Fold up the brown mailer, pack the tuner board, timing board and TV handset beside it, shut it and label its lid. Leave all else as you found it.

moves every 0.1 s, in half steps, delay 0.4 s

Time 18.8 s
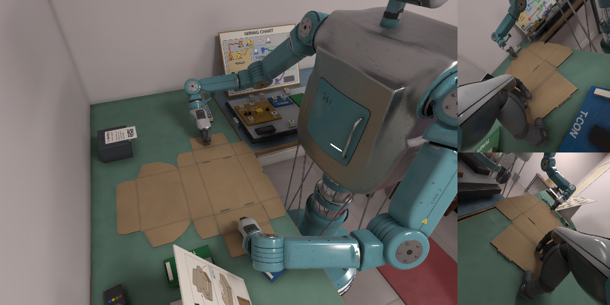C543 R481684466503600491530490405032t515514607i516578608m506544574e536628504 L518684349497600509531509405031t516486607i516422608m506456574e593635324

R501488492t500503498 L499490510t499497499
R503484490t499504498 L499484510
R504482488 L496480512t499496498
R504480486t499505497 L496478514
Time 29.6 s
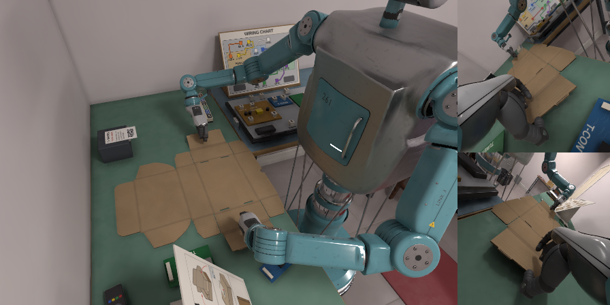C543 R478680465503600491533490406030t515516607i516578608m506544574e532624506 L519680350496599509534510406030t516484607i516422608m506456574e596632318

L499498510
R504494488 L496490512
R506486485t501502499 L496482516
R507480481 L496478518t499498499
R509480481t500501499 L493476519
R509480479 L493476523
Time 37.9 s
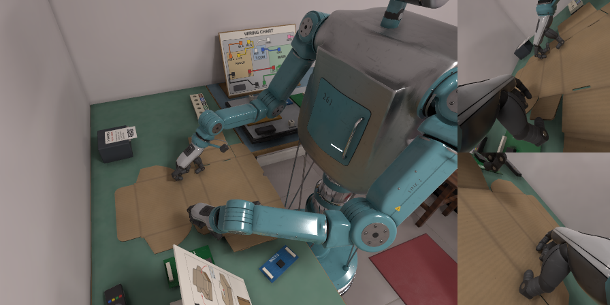C543 R469684415500600500415500448031t515516607i516579607m506544574e544642473 L485673358491599506580510441030t516484607i516422608m506456574e577629332

L480500542t500500499
L481506540t499501500
L480510542t498501500
L480514542
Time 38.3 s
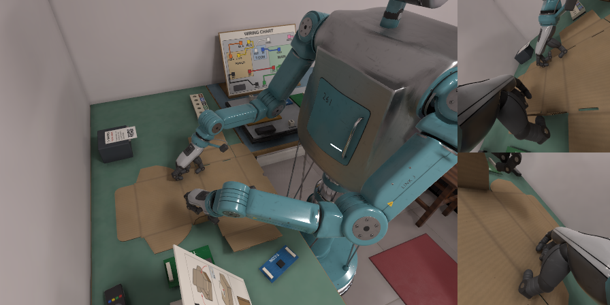C543 R468684415500600500415500448030t516516607i516579607m506544574e544642474 L482669367492599506580510440029t519483607i516422608m506456574e573628336

L482518542t498501500
L483522538t498501500e483490520
Ri500499501 L485530536e482486512
Rt502498501 L488534531e483486510
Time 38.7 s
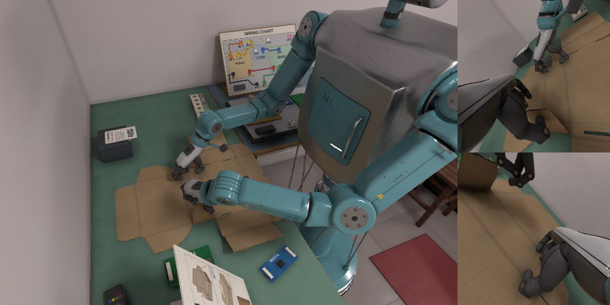C543 R468684415500600500415500448030t516516607i516579607m506544574e544642474 L479670375492599506579510440030t518484607i516422608m506456574e569627342

L491534523e485488508
L492530515e489490509
L493528509e491492509
R504510501t502499500i500501500 L495522505e493494505
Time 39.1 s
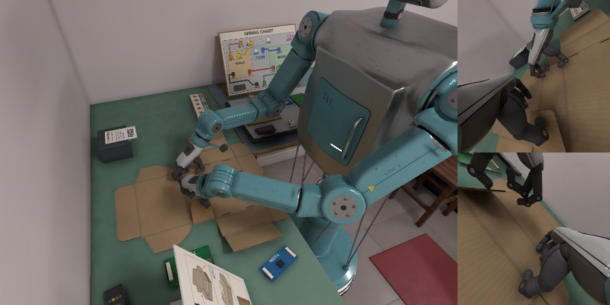C543 R468684415500600500415500448030t516516607i516578608m506544574e544642474 L476675384492599506579510440030t516484607i516422608m506456574e565624346

R504488501 L498512502
R499470508498492500500 L501502496t500501500
R486460526497476504500t499500500 L504484488e503498474
R478470545496458503500t498501500 L507466479e508494457
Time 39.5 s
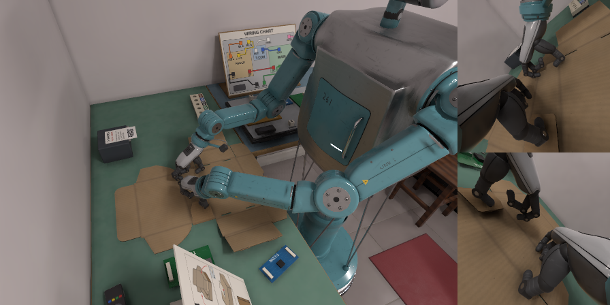C543 R468684415500600500414500448030t516515607i516578608m506544574e544642474 L474681387491599506580510440030t516484607i516422608m506456574e563622347

R470482559494442503500 L512456467
R467490566491436505500 L516462460
R464494570491434505500 L516472456t500499500
R467494562491442505500 L516472458
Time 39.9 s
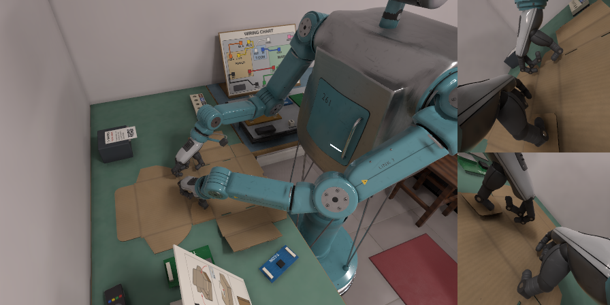C543 R467678419499600499421499438032t518514607i516579608m506544574e540639481 L474678385492599506580510440031t516485607i516422608m506456574e564622342

R473494549494454503500 L513464463
R484496532496470503500 L509460475500490498500
R492498515498486502500 L504464488499470494500
R499500504500496500500 L502478502499452492500
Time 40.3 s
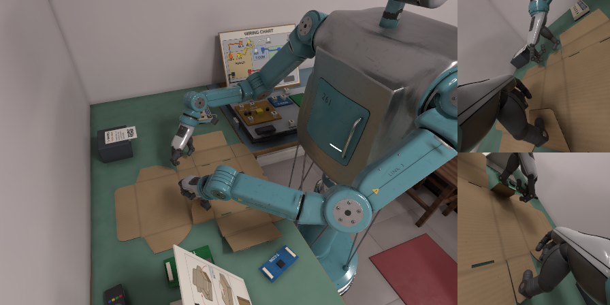C543 R460676432497600493457493410031t516515607i516579608m506544574e530629494 L478671377491599506580510440031t516485607i516422608m506456574e568622333

L502490514499442492500
L506512519497436492500
L508538519497434492500
L510554515497442494500
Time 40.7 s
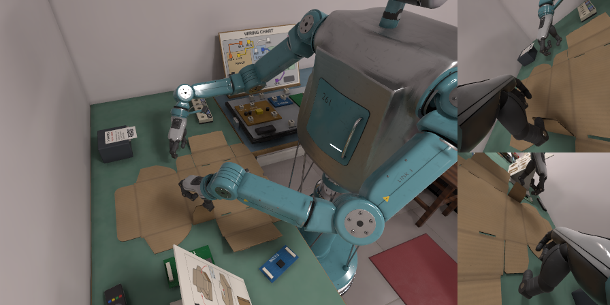C543 R457675438497599489474489404031t516515607i516579608m506544574e527627494 L479663372493600504588508452030t516484607i516422608m506456574e569623331

L511558512497458494500
L507546507499474496500
L503524504
hold
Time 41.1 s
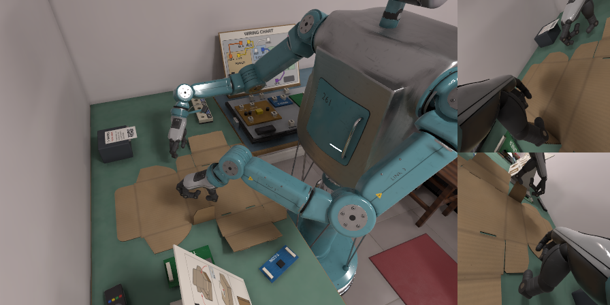C543 R458675438497599490474489404031t516515607i516579608m506544574e527627494 L481668376498600501600502496030t516484607i516422608m506456574e571628341

hold
hold
hold
hold
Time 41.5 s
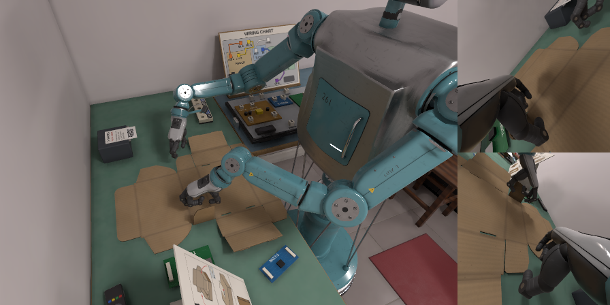C543 R458675438497599490474489404031t516515607i516579608m506544574e527627494 L482675377500600500599500513030t516484607i516422608m506456574e571630346

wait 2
R500516500 L500524498
R498532500 L500546498
R498536500 L500548500
R498532500 L500538502
R500526500 L500530502e498498500
R500520500 L500522500e495496495
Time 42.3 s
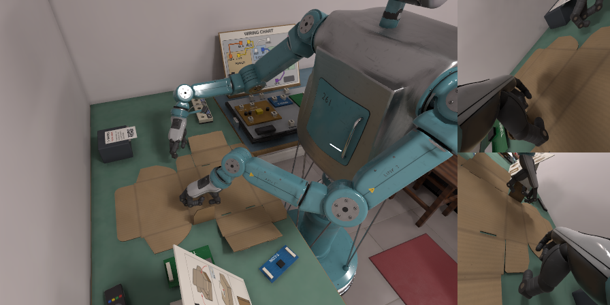C543 R458678438497599490474490404031t516515607i516579608m506544574e527627493 L482678377500600500599500512030t516484607i516422608m506456574e572630346

R498512498 L503524496e498498498
R499506496 Lt502501500e502502500
R501506490
R504506486t499500500
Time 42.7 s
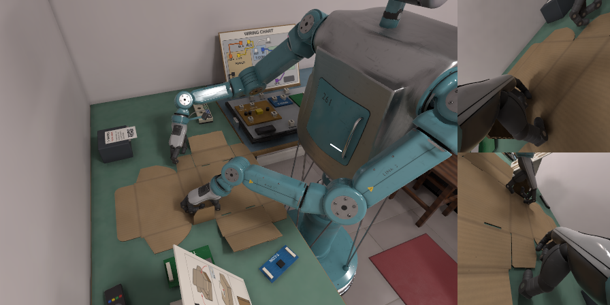C543 R458684438497599490474489404031t516515607i516579608m506544574e527628491 L482684377500600500599500512030t514484607i516422607m506456574e571630347

R504504486 Lt503501501
R502504488
Lt503502501
R501504492t502501500
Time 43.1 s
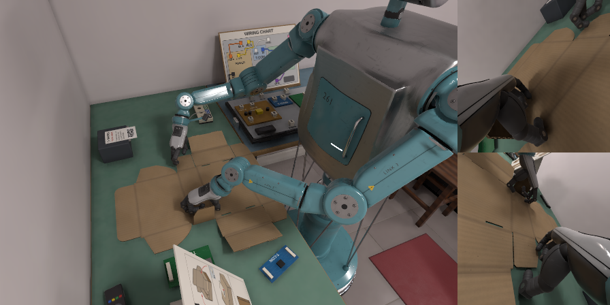C543 R458684437497599490474490404031t516515607i516579608m506544574e527628490 L482684377500600500599500512030t514484607i516422607m506456574e571629346

R501500492t502501499 Lt504502501i500500501
R501498492t502502499 L502524498
R501496492t503502499
R501494492
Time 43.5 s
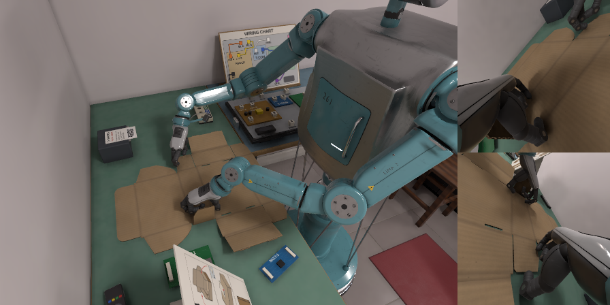C543 R458684436497599490474490404032t514514608i516579608m506544574e527628490 L482684377500600500599500512030t515484607i516422607m506456574e571629346

R499494492
Rt504503499 Lt505501500i500499501
Rt504503498
Rt504503498
Rt504503498
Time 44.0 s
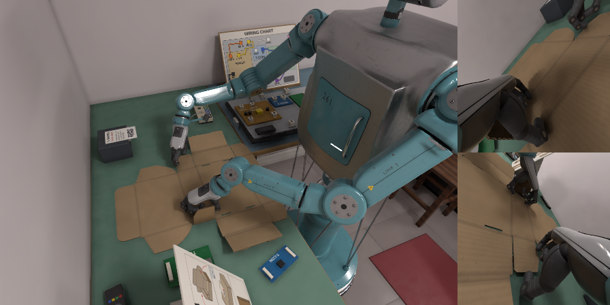C543 R458683436497599490475490404032t514514608i516579608m506544574e527628490 L482684377500600500599500512030t515485607i516422607m506456574e571629346

R501498492 Li499498501
R501494490 Lt505502500
R501490490
R502488488
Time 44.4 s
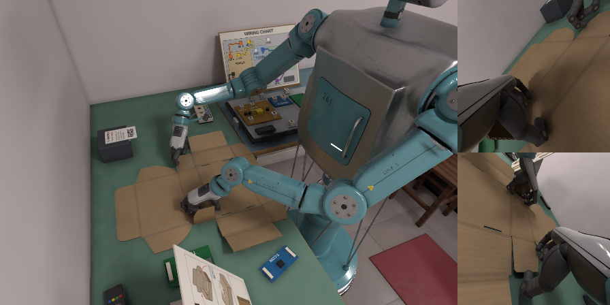C543 R458683436497599490475490404030t515516607i516579608m506544574e527628490 L482684377500600500599500512030t515484607i516422607m506456574e571629346

R504482486t504501499 Lt506502500
R505476480
R507470475
R508470471 Li499498501
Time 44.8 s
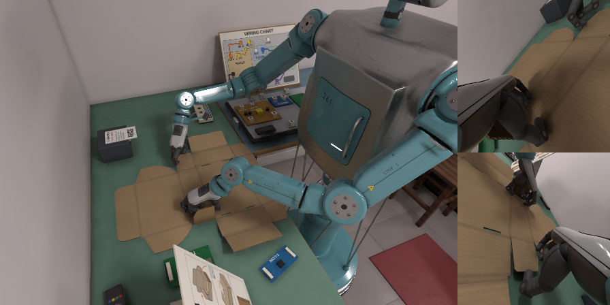C543 R458681436497599490475490404030t516516607i516579608m506544574e527628491 L482684377500600500599500511030t515484607i516422607m506456574e571629346

R511472465
R514476459
R514484455t502500499 Lt506502500
R514494455 Li499498501
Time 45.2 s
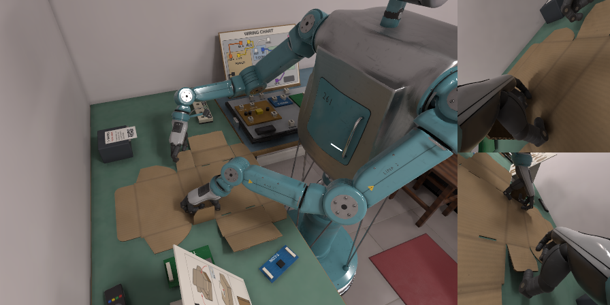C543 R459675433497599490475490404030t516516607i516579608m506544574e527627492 L482684377500600500599500511030t515484607i516422607m506456574e571629346

R510494459
R510500457t499498500
R510506455
R510510457t498498500
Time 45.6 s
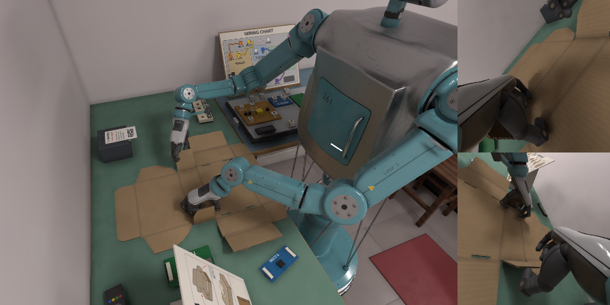C543 R462670425497599490475490404029t519517606i516579608m506544574e527628490 L482684377500600501599500511030t516484607i516422607m506456574e571629346

R510516457
R510520459t498499500
R511524461
R511530463 Li499497501
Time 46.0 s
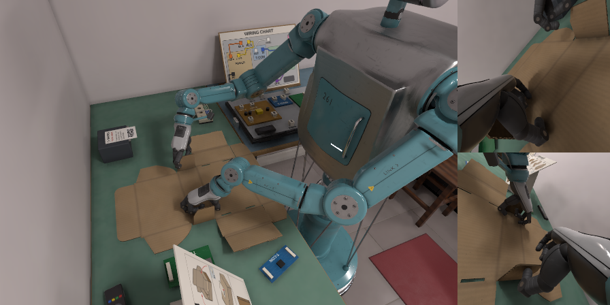C543 R465670416497599490474489404030t518516607i516579608m506544574e527629485 L482684377500600500599500511030t516485607i516422607m506456574e571629346

R508534469
R505534476
R502532484t500500499
R502528488
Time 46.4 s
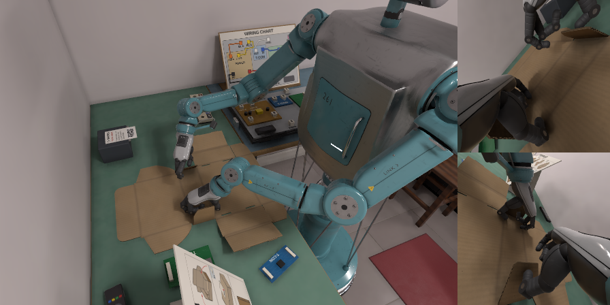C543 R467674408497599490474489404031t516515607i516579608m506544574e528631480 L482684377500600500599500511030t516485607i516422607m506456574e571629346

R501522494 Li499498501
hold
R497498504 Lt505502500
R495480509
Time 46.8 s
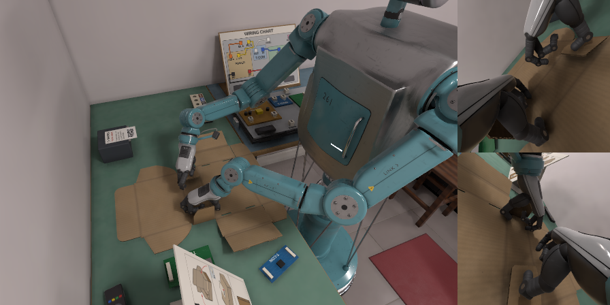C543 R469680403497599490474489404031t516515607i516579608m506544574e529633476 L482684377500600500599500511030t516484607i516421607m506456574e571629346

R489464521
R486458532 Lt504502500
R483464540t500499500
R480474546
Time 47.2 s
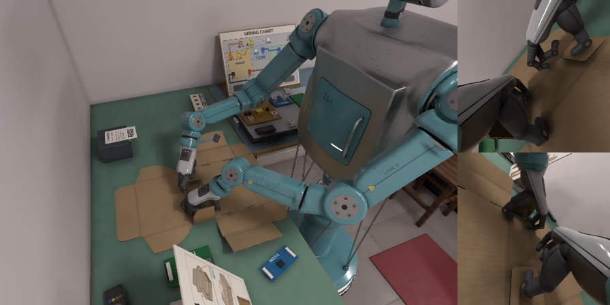C543 R469680403497599490474490404030t515516607i516579608m506544574e529632477 L482684377500600500599500511030t516484607i516421607m506456574e571629346

R482474542
R485466534e495492520
R504464527500502500500
R534468517500508500500 Li499499501
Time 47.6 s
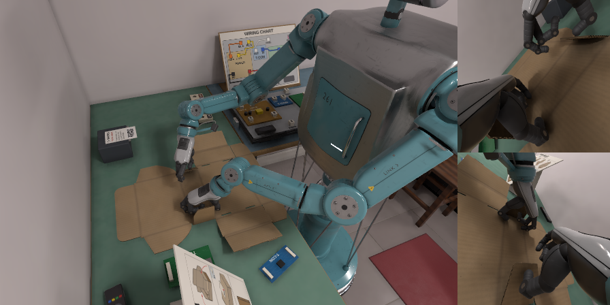C543 R467672410497599490474489404031t515516607i516579608m506544574e527630483 L482684377500600501599500512030t516484607i516421607m506456574e571629346

R565480511500514498500 Lt503502500
R590496504500518498500
R603510502500520498500 L504514501
R607518500500522498500e591534528 L504498501498498500500
